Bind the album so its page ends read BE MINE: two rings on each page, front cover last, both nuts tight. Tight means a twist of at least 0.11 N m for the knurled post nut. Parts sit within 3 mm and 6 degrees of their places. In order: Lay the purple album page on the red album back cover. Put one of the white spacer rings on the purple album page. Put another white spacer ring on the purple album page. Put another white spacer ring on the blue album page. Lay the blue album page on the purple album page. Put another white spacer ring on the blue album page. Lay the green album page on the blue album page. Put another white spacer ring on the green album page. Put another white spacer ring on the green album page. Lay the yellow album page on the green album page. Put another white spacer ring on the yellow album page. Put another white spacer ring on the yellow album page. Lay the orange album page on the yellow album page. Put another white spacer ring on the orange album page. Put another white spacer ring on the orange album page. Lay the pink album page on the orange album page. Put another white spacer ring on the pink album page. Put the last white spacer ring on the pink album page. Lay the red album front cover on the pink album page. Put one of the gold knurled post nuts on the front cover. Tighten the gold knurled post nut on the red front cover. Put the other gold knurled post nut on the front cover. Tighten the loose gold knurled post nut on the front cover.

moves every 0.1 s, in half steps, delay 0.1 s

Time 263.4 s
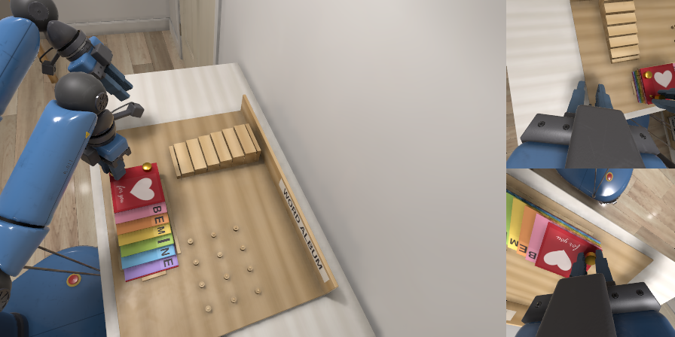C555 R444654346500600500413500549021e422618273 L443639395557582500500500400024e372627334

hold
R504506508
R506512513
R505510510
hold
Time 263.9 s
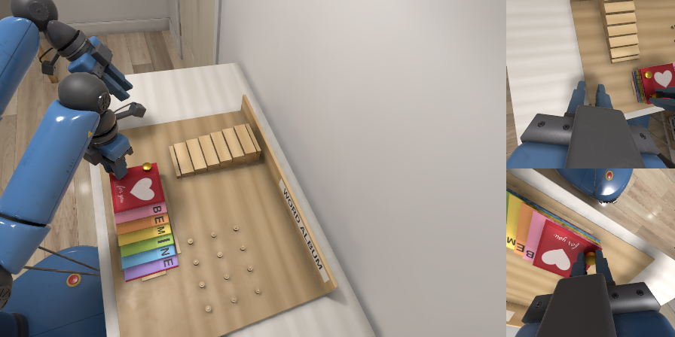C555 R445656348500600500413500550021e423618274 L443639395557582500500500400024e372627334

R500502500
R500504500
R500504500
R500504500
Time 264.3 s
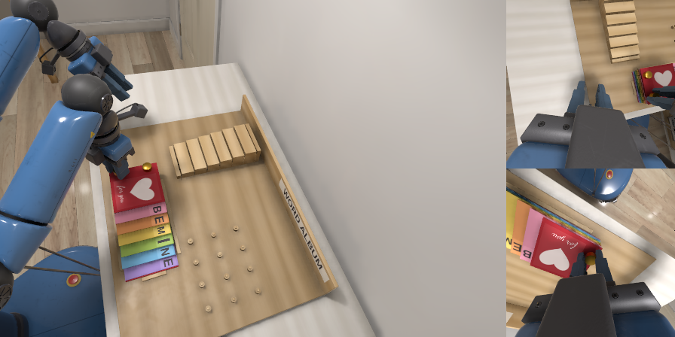C555 R445657348500600500413500550021e423618274 L443639395557582500500500400024e372627334

R500504500
R500506500
hold
R500502500
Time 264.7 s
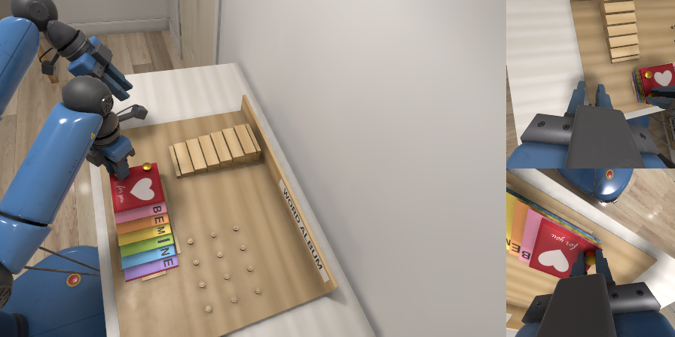C555 R445657348500600500413500550021e423618274 L443639395557582500500500400024e372627334

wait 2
R500502500502546501500
R500502500502592501500
R500502500500608500500
R500502500500610500500
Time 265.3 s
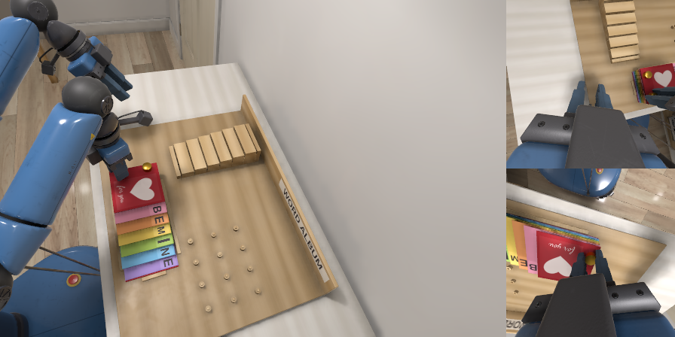C555 R445657348500600500443500582020e423618274 L443639395557582500500500400024e372627334

R500502500500610500500
R500502500500608500500
R500502500500608500500
R500502500500610500500
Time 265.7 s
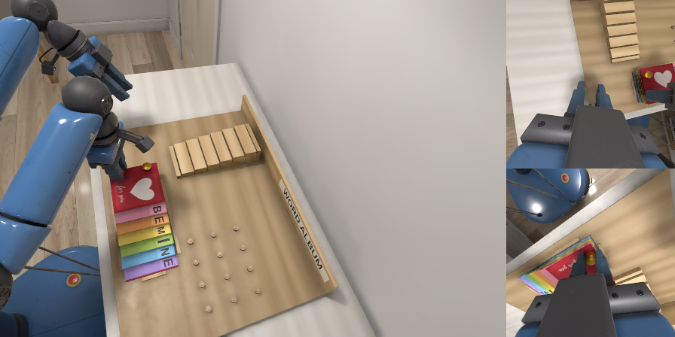C555 R445657348500600500523500597021e423618274 L443639395557582500500500400024e372627334

R499502502502610501500
R499502502502610501500
R499502502500610500500
R499502502500608500500
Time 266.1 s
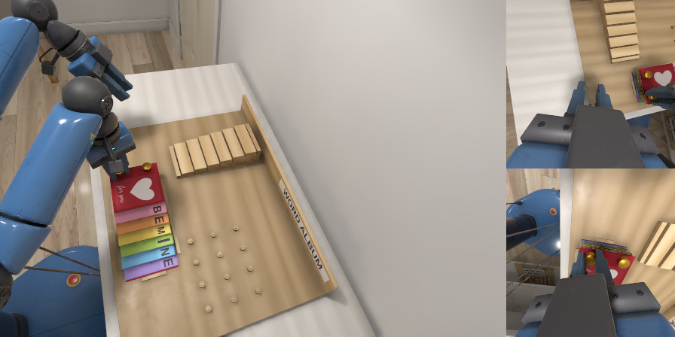C555 R445657348500600500588500548021e423618274 L443639395557582500500500400024e372627334

R499502502502608501500
R499502502502610501500
R499502502500610500500
R500502500500608500500
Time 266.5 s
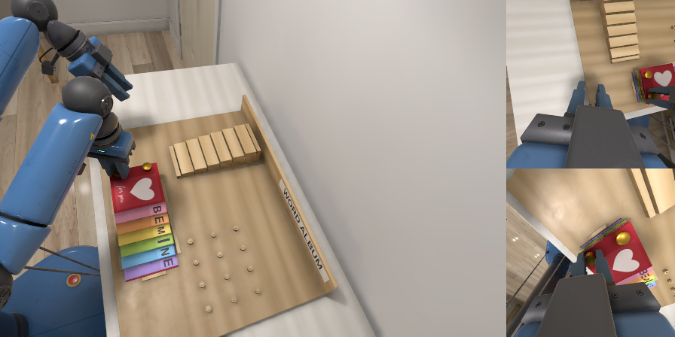C555 R445657348500600500595500468021e423618274 L443639395557582500500500400024e372627334

R502502501502610501500
R502502501502610501500
R502502501500610500500
R502502501500608500500
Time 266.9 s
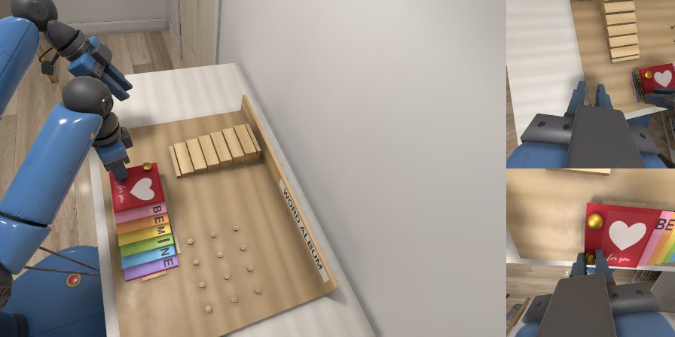C555 R445658348500600500539500408021e423618274 L443639395557582500500500400024e372627334

R502502501502608501500
R502502501502610501500
R502502501500610500500
R502502501500610500500
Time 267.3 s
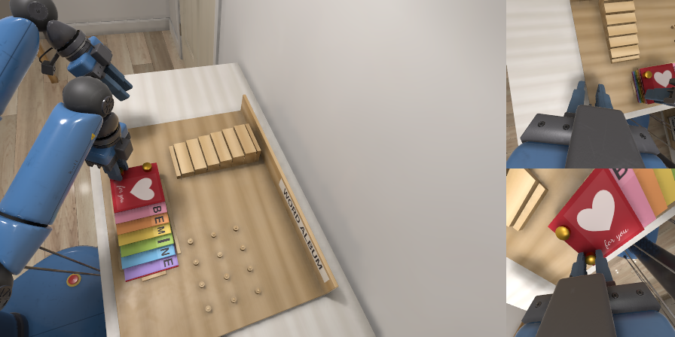C555 R445658348500600500459500409021e423618274 L443639395557582500500500400024e372627334

R500502500500610500500
R500502500500610500500
R500502500500610500500
R500502500500602500510
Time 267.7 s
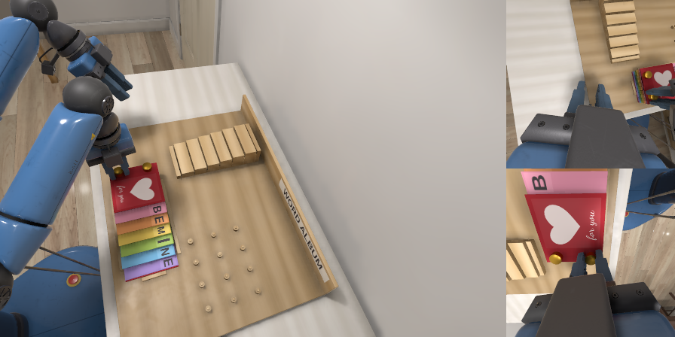C555 R445658348500600500405500470021e423618274 L443639395557582500500500400024e372627334

R501502498500562500507
R501502498500522500500
hold
hold
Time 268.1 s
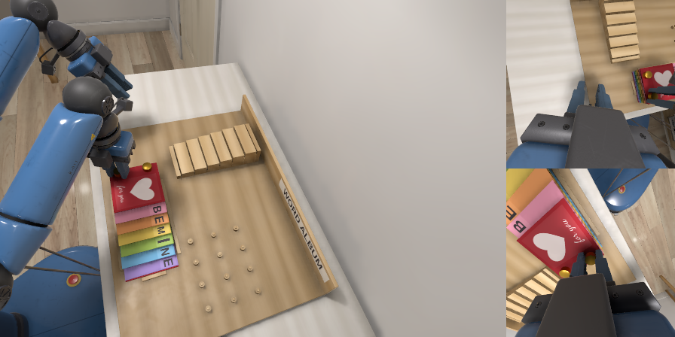C555 R445658348500600500400500508022e423618274 L443639395557582500500500400024e372627334

hold
R500500500
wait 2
R500500500500450500500
R500498500500400500500
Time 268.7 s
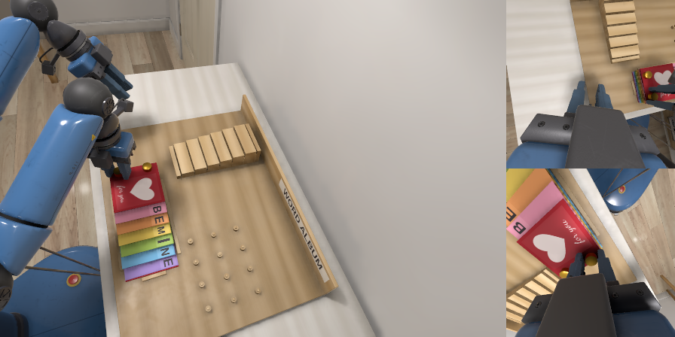C555 R445658348500600500400500503028e423618274 L443639395557582500500500400024e372627334

R500498500500384500500
R500500500500384500500
R500500500500384500500
R500498500500384500500
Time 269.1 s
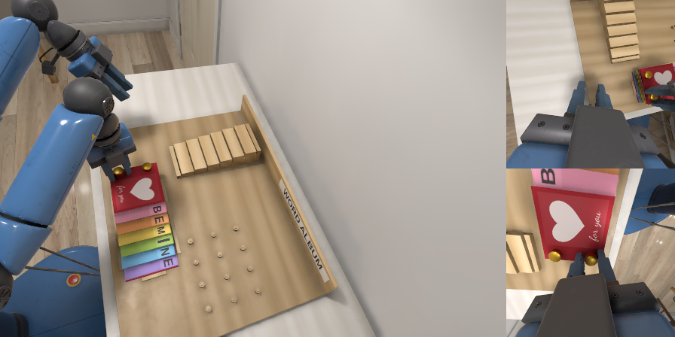C555 R446658348500600500434500425028e423618274 L443639395557582500500500400024e372627334

R500498500500384500500
R500500500500384500500
R500500500500384500500
R500498500500384500500
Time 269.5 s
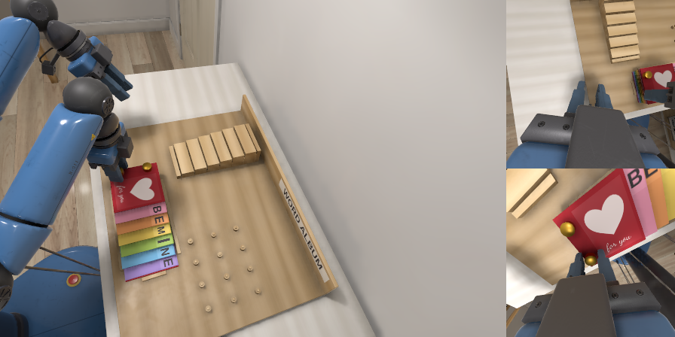C555 R446658348500600500518500402028e423618274 L443639395557582500500500400024e372627334

R500498500500384500500
R500500500500384500500
R500500500500384500500
R498498499500384500500
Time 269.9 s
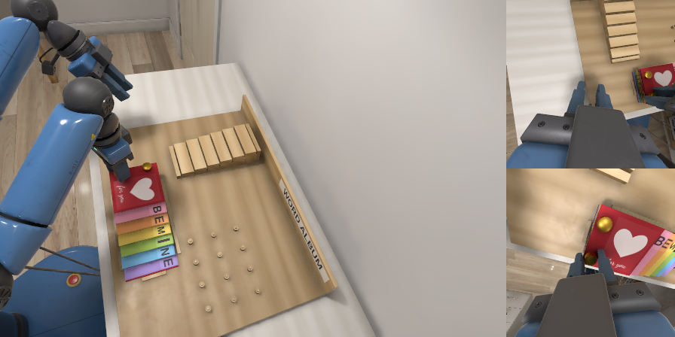C555 R446658348500600500588500453028e423618274 L443639395557582500500500400024e372627334

R498498499500384500500
R500500500500384500500
R500500500501384498500
R500498500501382498500
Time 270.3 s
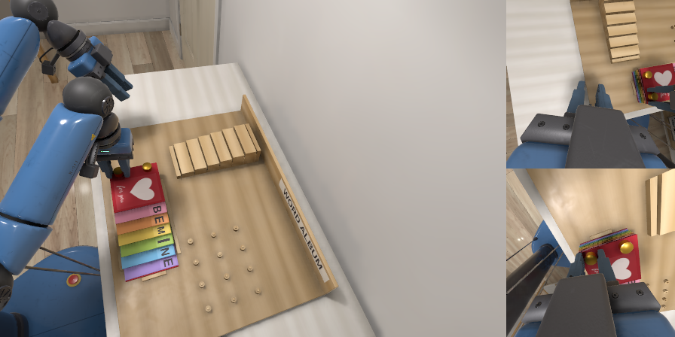C555 R445658348500600500596500528028e423618274 L443639395557582500500500400024e372627334

R500498500500382500500
R500500500500384500500
R500500500500384500500
R500500500500384500500
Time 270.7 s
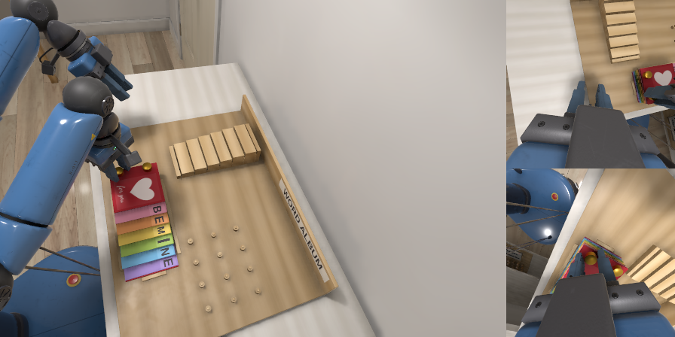C555 R445658348500600500526500596028e423618274 L443639395557582500500500400024e372627334

R500498500501384498500
R500498500501384498500
R500500500500384500500
R500500500500392500472
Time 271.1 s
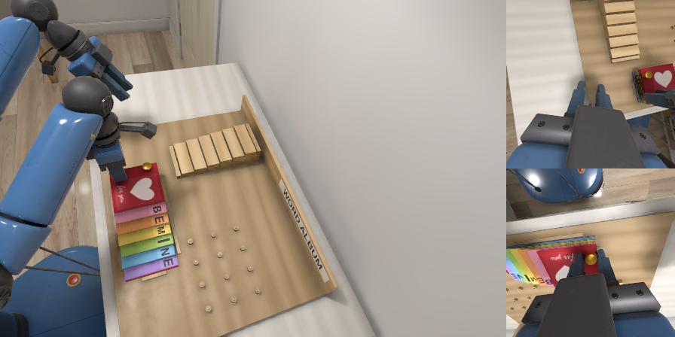C555 R445657348500600500441500581028e423618274 L443639395557582500500500400024e372627334

R500498500500434500500
R500498500500478500500
hold
hold
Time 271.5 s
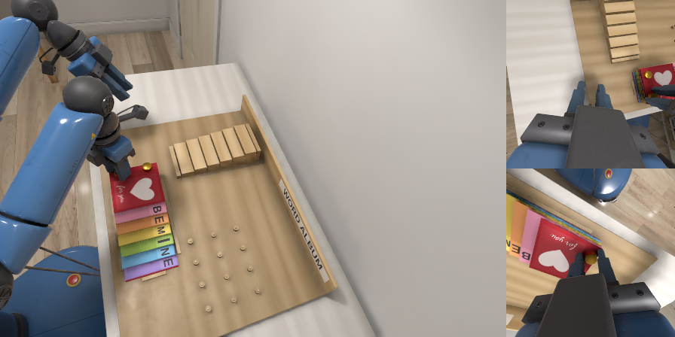C555 R445657348500600500414500551021e423618274 L443639395557582500500500400024e372627334

hold
hold
hold
R500500500500550500500
R500500500500600500500
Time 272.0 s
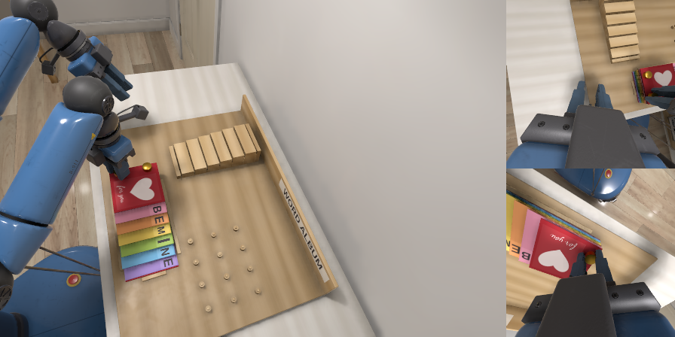C555 R445657348500600500417500556021e423618274 L443639395557582500500500400024e372627334

R500500500500614500500
R500500500500614500500
R500500500500616500500
R500500500500616500500
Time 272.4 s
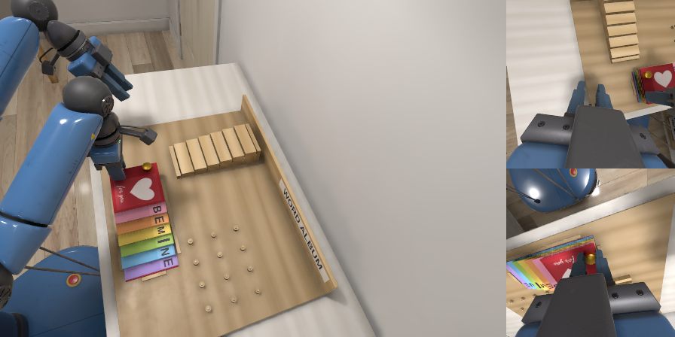C555 R446657348500600500501500600021e423618274 L443639395557582500500500400024e372627334

R500500500500616500500
R500500500500616500500
R499500502500616500500
R499500502500618500500
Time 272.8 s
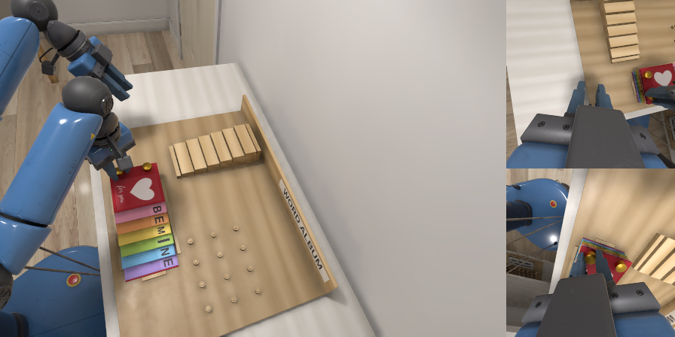C555 R445657348500600500579500562021e423618274 L443639395557582500500500400024e372627334

R499500502502616501500
R499500502502616501500
R499500502500616500500
R499502502500618500500
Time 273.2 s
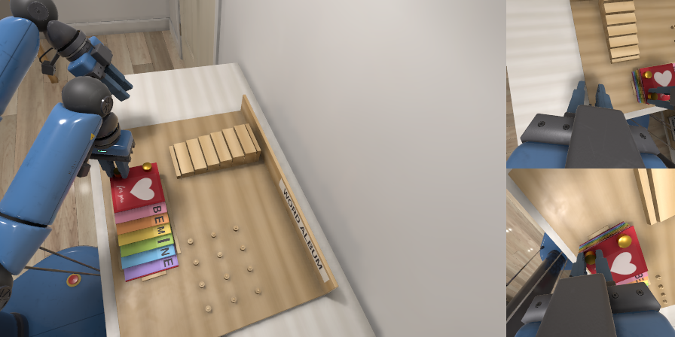C555 R445657348500600500597500477021e423618274 L443639395557582500500500400024e372627334

R502502501502618501500
R502500501502616501500
R502502501500616500500
R502502501500616500500
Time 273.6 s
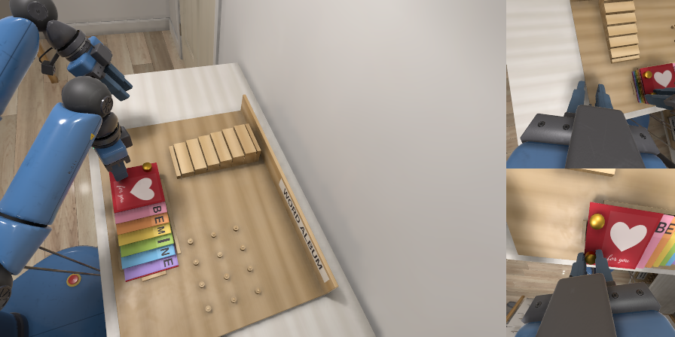C555 R445657348500600500543500410021e423618274 L443639395557582500500500400024e372627334

R502502501500616500500
R502502501500616500500
R502502501500616500500
R502502501500616500500
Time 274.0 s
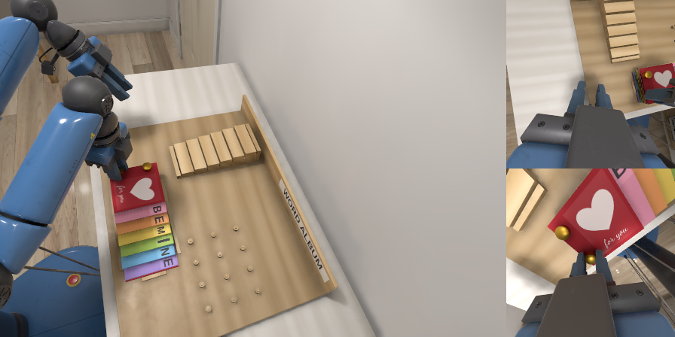C555 R445657348500600500456500410021e423618274 L443639395557582500500500400024e372627334

R502502501500616500500
R501502498500618500500
R501502498500618500500
R501502498500608500510
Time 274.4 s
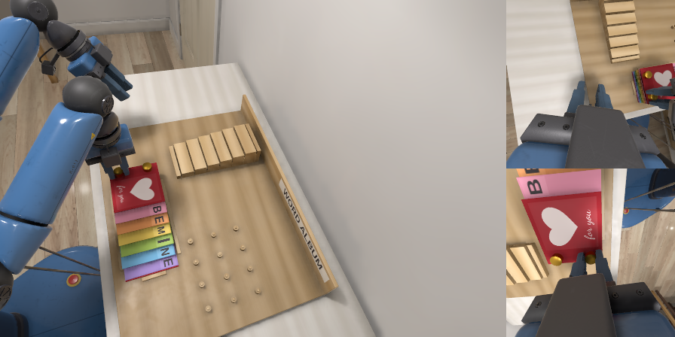C555 R445658348500600500402500478021e423618274 L443639395557582500500500400024e372627334

R501500498500566500507
R501500498500522500500
hold
hold
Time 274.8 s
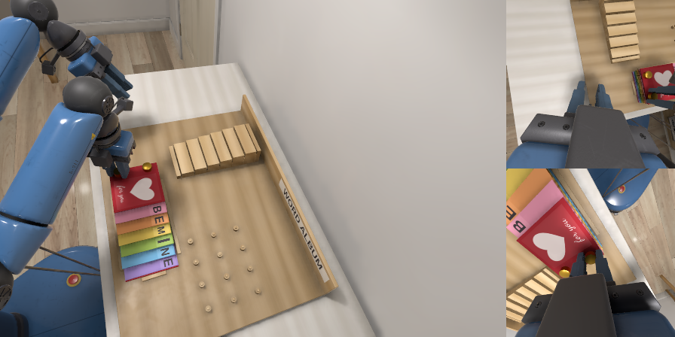C555 R445658348500600500400500508028e423618274 L443639395557582500500500400024e372627334

R500500500
hold
hold
R500500500500450500500
R500500500500402500500
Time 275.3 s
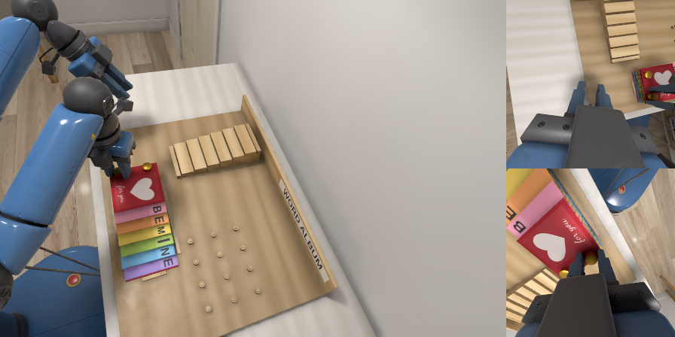C555 R445658348500600500400500492028e423618274 L443639395557582500500500400024e372627334

R500498500500386500500
R500498500500384500500
R500500500500384500500
R500500500500384500500
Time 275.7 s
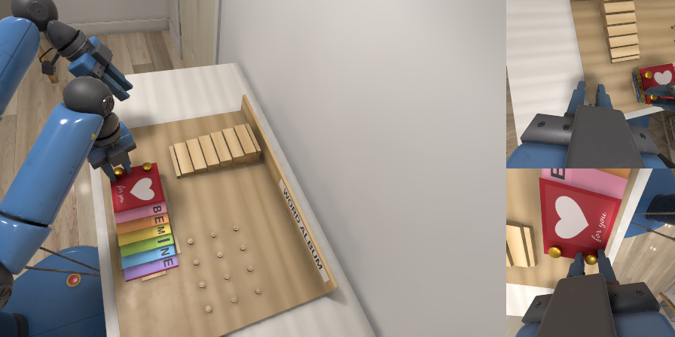C555 R445658348500600500443500418028e423618274 L443639395557582500500500400024e372627334

R500500500500384500500
R500500500500384500500
R500500500500384500500
R498498499500382500500
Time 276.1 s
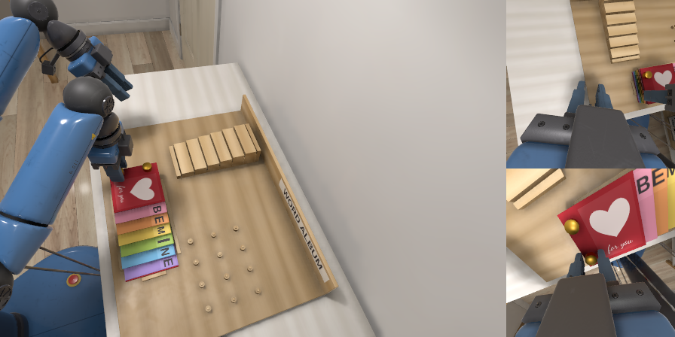C555 R446658348500600500529500404028e423618274 L443639395557582500500500400024e372627334

R498498499500384500500
R500500500500384500500
R500500500500384500500
R500500500500384500500
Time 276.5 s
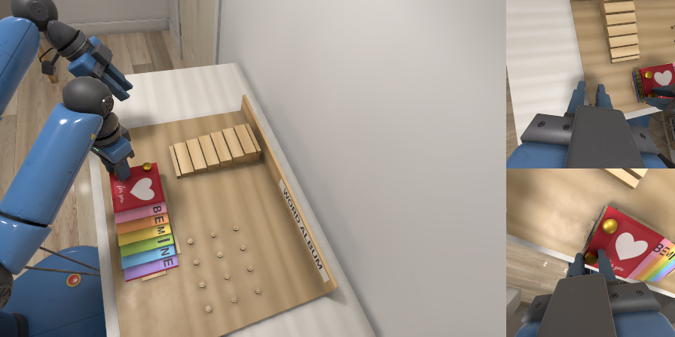C555 R445658348500600500593500463028e423618274 L443639395557582500500500400024e372627334

R500500500500384500500
R500498500500384500500
R500498500500384500500
R500500500501384498500
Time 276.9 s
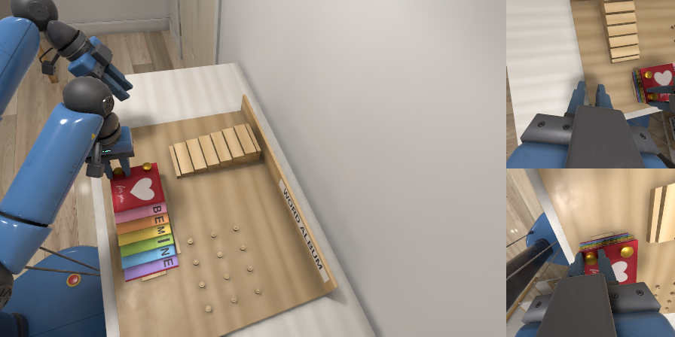C555 R445658348500600500587500549028e423618274 L443639395557582500500500400024e372627334

R500500500501384498500
R500500500500384500500
R500498500500384500500
R501498498500384500500
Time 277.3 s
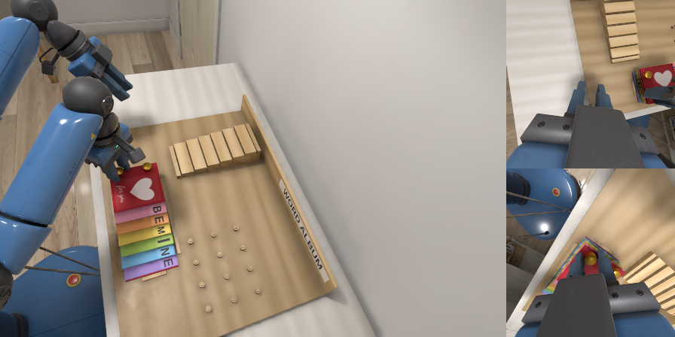C555 R445658348500600500516500599028e423618274 L443639395557582500500500400024e372627334

R501500498500384500500
R500500500500384500500
R500500500500384500500
R500500500501390498472
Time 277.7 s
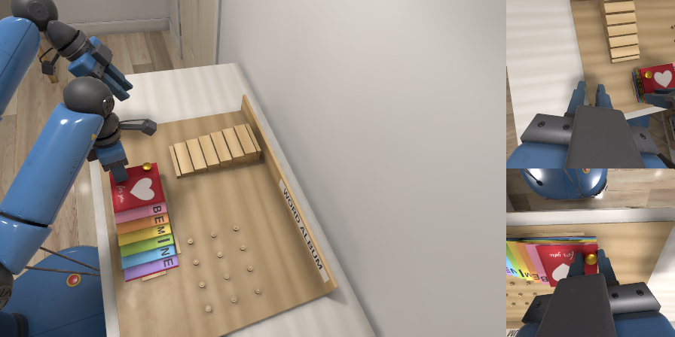C555 R445658348500600500433500574028e423618274 L443639395557582500500500400024e372627334

R500500500501434498500
R498498499500478500500
hold
R500500500
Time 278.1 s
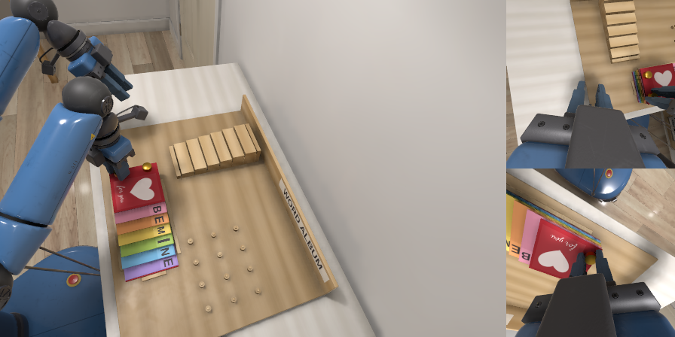C555 R445658348500600500414500551021e423618274 L443639395557582500500500400024e372627334

hold
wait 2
R500500500500550500500
R500500500500600500500
R500500500500614500500
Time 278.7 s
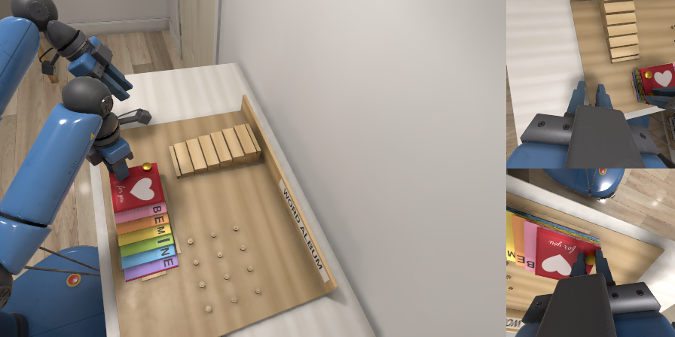C555 R445658348500600500439500579021e423618274 L443639395557582500500500400024e372627334

R500500500500616500500
R500500500500616500500
R500500500502616501500
R500500500502616501500
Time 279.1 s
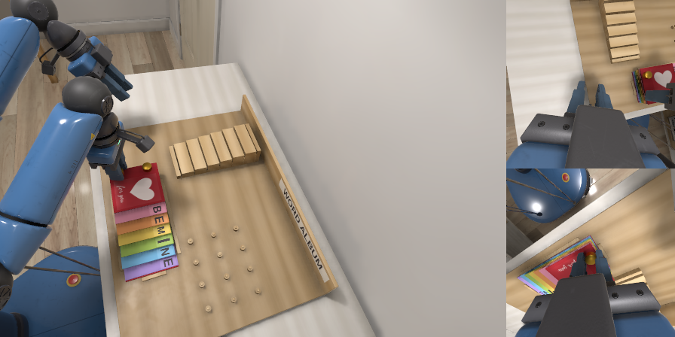C555 R445658348500600500523500597021e423618274 L443639395557582500500500400024e372627334

R500500500500616500500
R500500500500616500500
R500500500500616500500
R500500500500616500500
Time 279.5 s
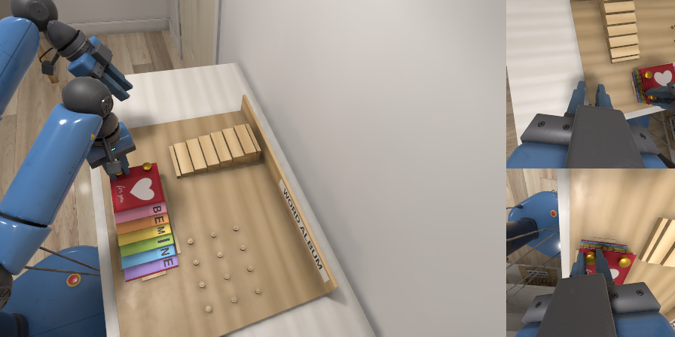C555 R445658348500600500590500543021e423618274 L443639395557582500500500400024e372627334

R500500500500616500500
R500500500500618500500
R500500500502618501500
R500500500502616501500
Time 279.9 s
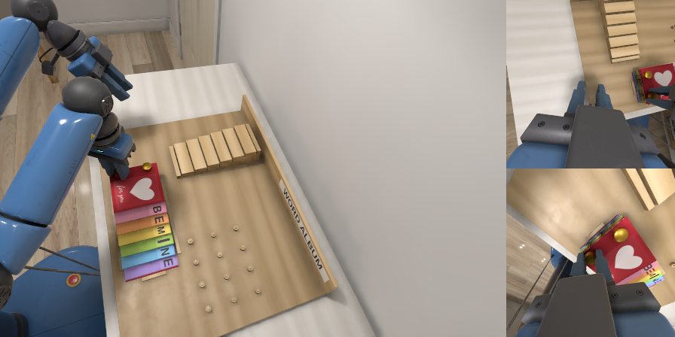C555 R445658348500600500590500456021e423618274 L443639395557582500500500400024e372627334

R500500500500616500500
R500500500500616500500
R500500500500616500500
R500500500500616500500
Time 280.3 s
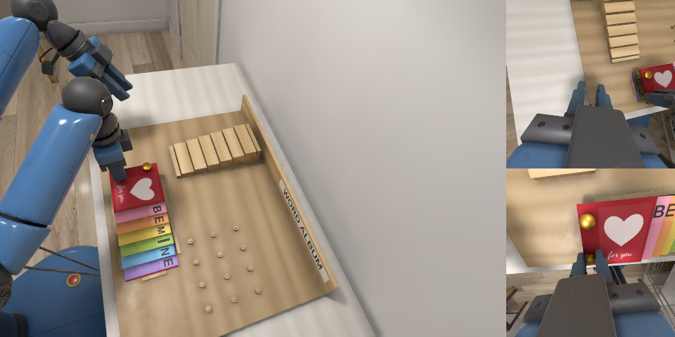C555 R445658348500600500522500402021e422618274 L443639395557582500500500400024e372627334

R500500500502616501500
R500500500502616501500
R500500500500616500500
R500500500500618500500
